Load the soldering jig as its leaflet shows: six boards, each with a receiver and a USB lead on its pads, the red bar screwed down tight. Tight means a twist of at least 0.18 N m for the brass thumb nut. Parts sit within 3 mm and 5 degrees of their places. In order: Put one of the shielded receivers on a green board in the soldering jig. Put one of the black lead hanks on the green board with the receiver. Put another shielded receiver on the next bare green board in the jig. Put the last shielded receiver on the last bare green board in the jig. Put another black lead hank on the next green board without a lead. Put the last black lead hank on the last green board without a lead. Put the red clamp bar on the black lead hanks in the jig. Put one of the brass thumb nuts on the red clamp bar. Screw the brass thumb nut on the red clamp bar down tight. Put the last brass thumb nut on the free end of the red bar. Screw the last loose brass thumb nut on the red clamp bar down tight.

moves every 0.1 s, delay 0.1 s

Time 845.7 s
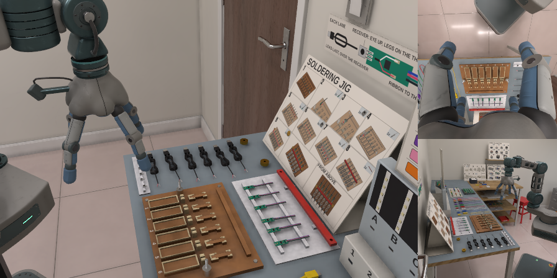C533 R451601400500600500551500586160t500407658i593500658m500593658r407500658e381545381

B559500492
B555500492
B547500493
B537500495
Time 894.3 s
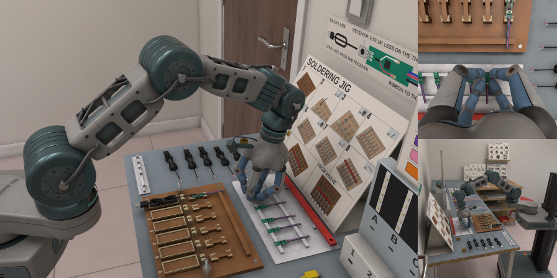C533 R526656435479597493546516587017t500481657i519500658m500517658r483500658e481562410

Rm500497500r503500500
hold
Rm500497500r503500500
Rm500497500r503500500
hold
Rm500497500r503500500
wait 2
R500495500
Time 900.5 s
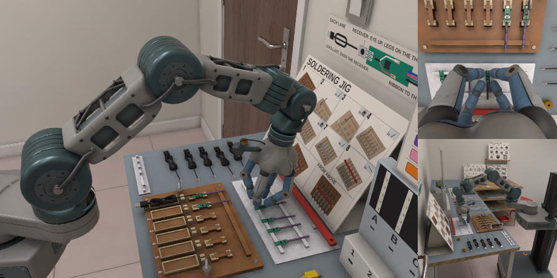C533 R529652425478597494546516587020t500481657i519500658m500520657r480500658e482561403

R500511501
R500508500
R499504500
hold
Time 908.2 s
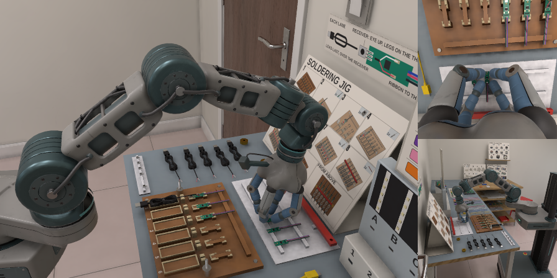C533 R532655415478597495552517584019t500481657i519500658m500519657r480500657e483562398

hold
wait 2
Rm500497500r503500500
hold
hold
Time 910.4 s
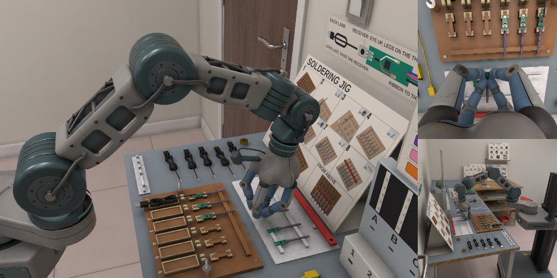C533 R526650413478597495551516585012t500481657i519500658m500512658r488500659e479557396

R451499488500497501500e469477483
R453499488e471481484
R461501490500498502500e478486488
R471504493500498502500
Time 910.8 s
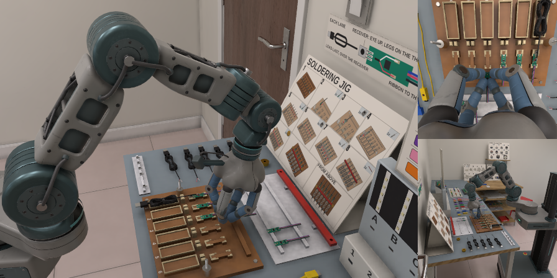C533 R506649408478597494548516586012t500481657i519500658m500512658r488500659e466547389

R483507496
R491508497
R496505499
R499502500
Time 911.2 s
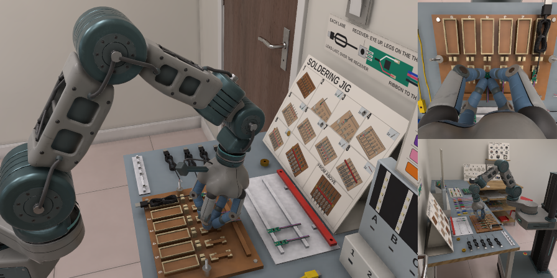C533 R499652407477597493546517587012t500481657i519500658m500512658r488500659e462544387

hold
hold
R500502500
R500505500
R500506500
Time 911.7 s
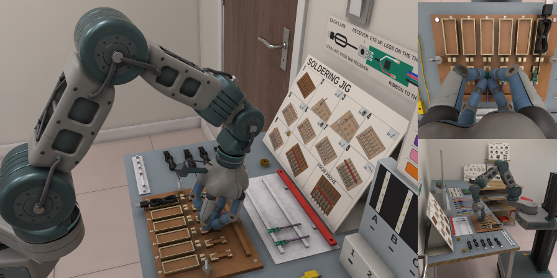C533 R499653407477597493546517587012t500481657i519500658m500512658r488500659e462545387

R500505500
hold
hold
Rm500506499r495500499
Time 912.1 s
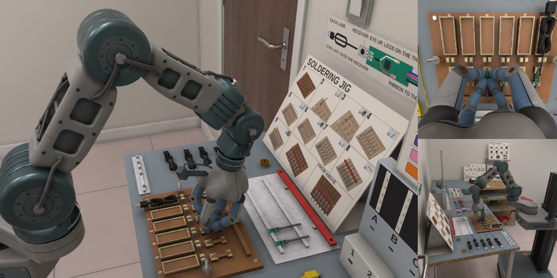C533 R499654407477597493546517587012t500481657i519500658m500511658r488500659e463545388

Rm500508499r492500499
hold
Rm500506500r493500500
R501500500m500506501r494500501
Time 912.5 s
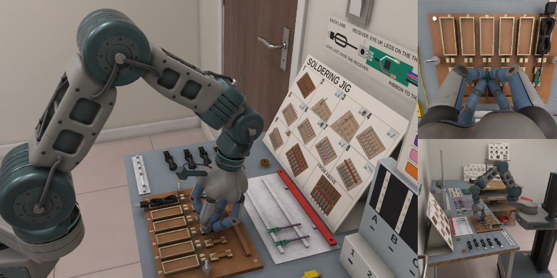C533 R498654407477597493546517587016t500481657i519500658m500516656r485500657e463545388

R501499500r494500501
R501498500m500501501r493500502
R500498500m500499500r497500502
R500496500r501500501
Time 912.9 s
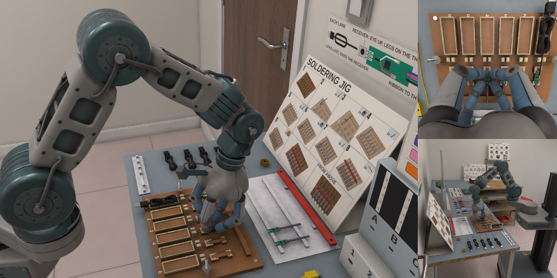C533 R499654407477597494546517587021t500481657i519500658m500521658r478500657e463545388

R500495500
R500497500m500499500
hold
hold
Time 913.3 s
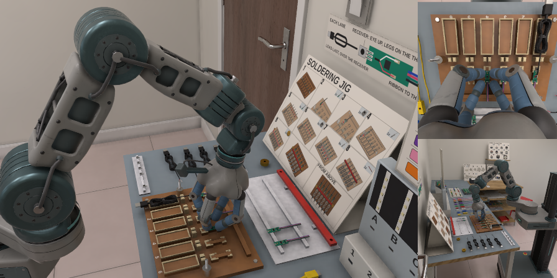C533 R499652407477597494546517587020t500481657i519500658m500520657r480500658e462544387

R506494500
R514489500
R528491500
R541496500500500499500
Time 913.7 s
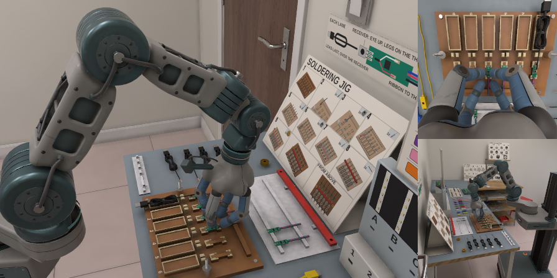C533 R503649407477597494546517587020t500481657i519500658m500520657r480500658e463545387

R550499500
R553500501
R549502501500500499500
R541505501
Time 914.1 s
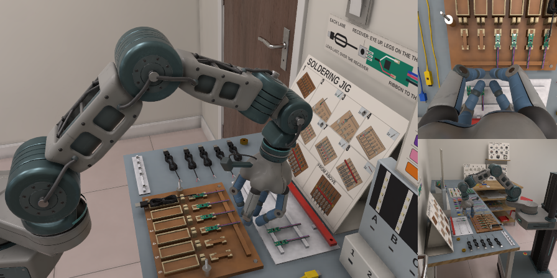C533 R524649407477597494546516587020t500481657i519500658m500520658r480500658e475553391

R526507500
R513508500
R505506500
hold
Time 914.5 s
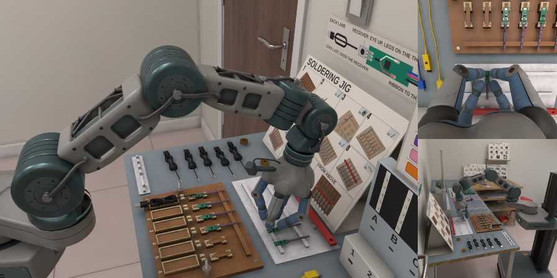C533 R534652406477597494547516587020t500481657i519500658m500520658r480500658e483562393

hold
hold
R500505500
R500510500
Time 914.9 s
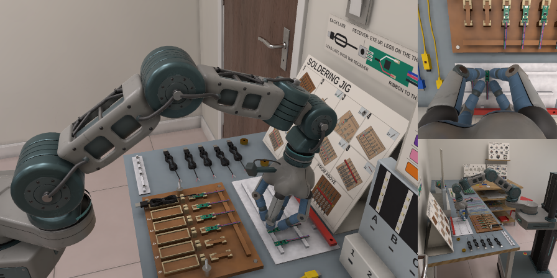C533 R534652406478597494547516587020t500481657i519500658m500520658r480500658e483562394

R500511500
R500508500
R500504500
hold
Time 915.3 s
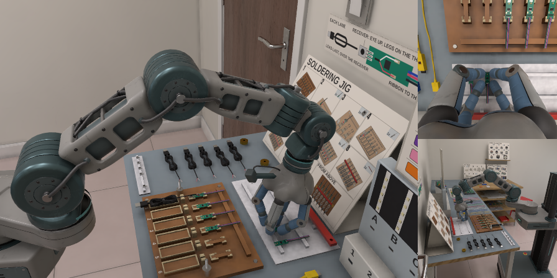C533 R534656406478597494547516587020t500481657i519500658m500520657r480500658e484564394

hold
R500500500m500497500r503500500
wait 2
Rm500497500r503500500
hold
Rm500497500r503500500
Rm500497500r503500500
Rm500497500r503500500
Rm500497500r503500500
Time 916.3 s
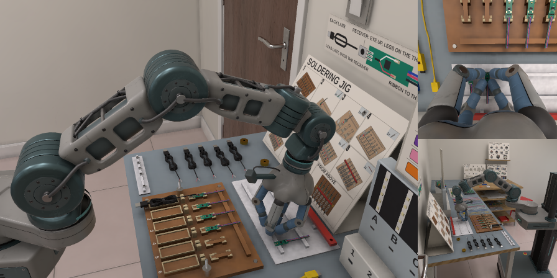C533 R534656406478597494547516587013t500481657i519500658m500513658r486500658e484564394

Rm500497500r503500500
Rm500497500r503500499
Rr503500499
hold
R500496500
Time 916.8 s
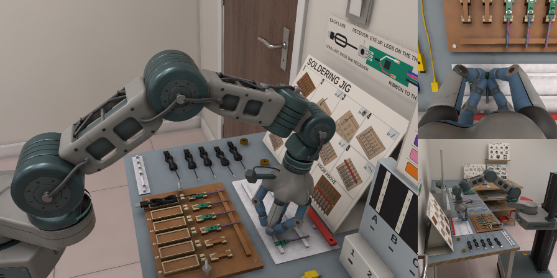C533 R534656406478597494547516587011t500481657i519500658m500511658r488500658e484564394

R499491500
R492485498
R483482495
R471485491
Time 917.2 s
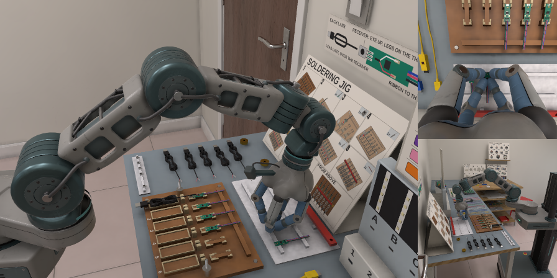C533 R533653406478597494547516587011t500481657i519500658m500511658r488500658e483561393

R459493487
R453498485500500501500e469476481
R452499485e470479482
R459501487499500502500e475484486
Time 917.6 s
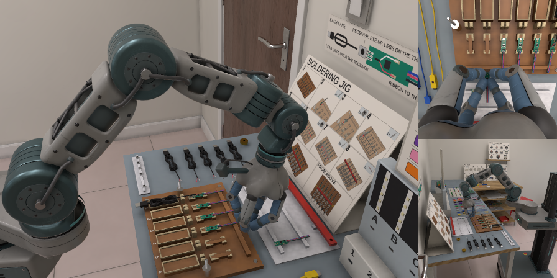C533 R517649402479597494546516587011t500481657i519500658m500511658r488500658e471550387

R468503490
R479506494
R489508496
R495506499
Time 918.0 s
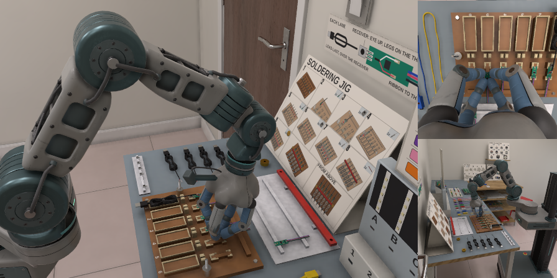C533 R503650397478597493546517587011t500481657i519500658m500511658r488500658e462545383

hold
hold
hold
R500503500
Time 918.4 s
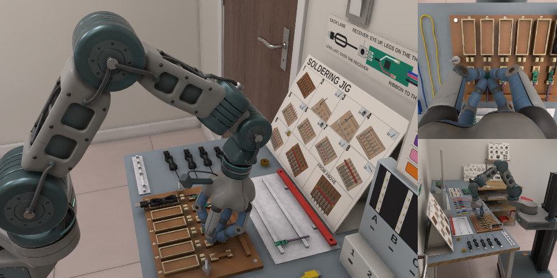C533 R501652397477597493546517587011t500481657i519500658m500511658r488500658e462545383

R500505500
R500505500500501500500
R500504500
R500503499
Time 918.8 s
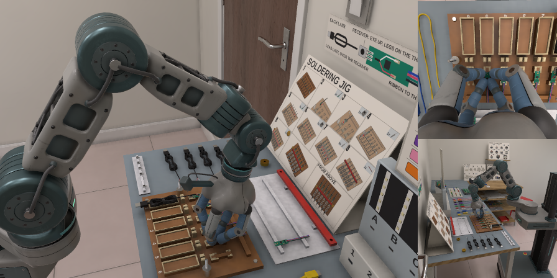C533 R501654397477597493547517587011t500481657i519500658m500511658r488500658e463545383

hold
R500500500
hold
Rm500508499r492500499
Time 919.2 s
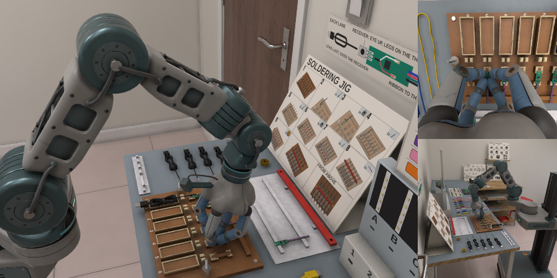C533 R501654397477597493547517587011t500481657i519500658m500511658r488500658e463546383

hold
hold
Rm500506501r494500501
Rm500506501r495500501
R501500500m500506501r495500501
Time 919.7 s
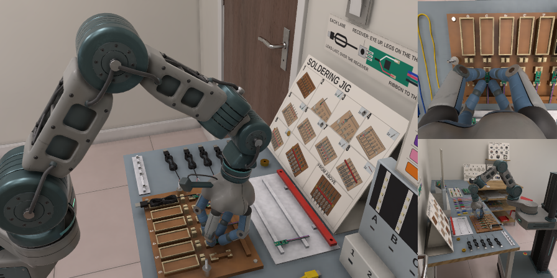C533 R501654397477597493547517587016t500481657i519500658m500516656r483500656e463546383

Rr497500501
R500498500m500500501r501500500
R500497500m500498500
R500496500
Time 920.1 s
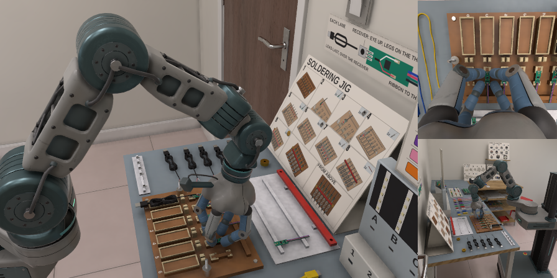C533 R502654397477597493547517587022t500481657i519500658m500522657r479500657e463546383

R500496500
R499497500
hold
hold
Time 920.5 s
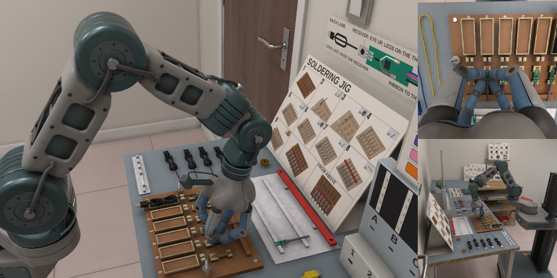C533 R502652397477597493547517587020t500481657i519500658m500520658r481500657e463545383

hold
R506494500
R515489500
R529491500
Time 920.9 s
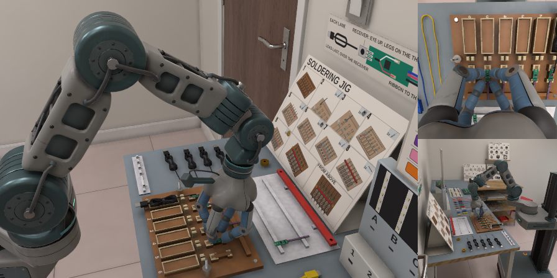C533 R503651397477597493547517587020t500481657i519500658m500520658r481500657e463545383

R541496501500499499500
R551499501
R554500500
R549502500501500499500
